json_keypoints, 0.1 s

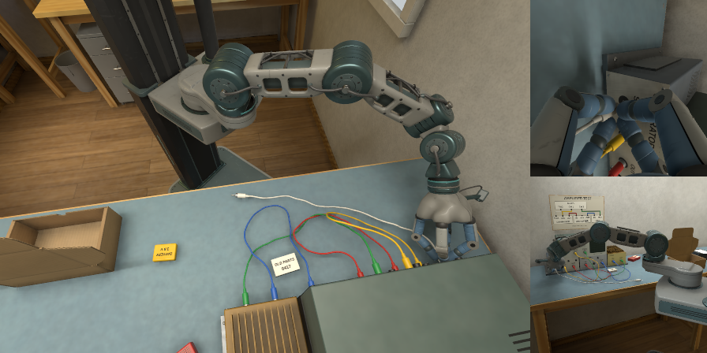R 848 -6 62, 56 -52 -65, -15 -83 54, 10, tips 0 -19 156, 10 0 152, 0 10 152, -18 0 155. Base. Camera 606 -381 664, -33 41 -85, 79 61 -1
{"arm": {"points": [781.0, 56.6, 139.9, 850.4, 6.7, 54.4, 846.0, -18.1, 70.5], "thumb": [0.0, -18.6, 155.7], "index": [10.2, 0.0, 152.3], "middle": [0.0, 10.3, 152.2], "ring": [-17.6, 0.0, 155.3]}, "base": [0.0, 0.0, 0.000]}

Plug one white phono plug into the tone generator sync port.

{"arm": {"points": [783.2, 54.7, 139.8, 851.9, 0.6, 57.0, 848.9, -16.0, 67.8], "thumb": [0.0, -10.5, 151.8], "index": [5.0, 0.0, 149.3], "middle": [0.0, 5.1, 149.1], "ring": [-5.7, -2.0, 148.6]}}
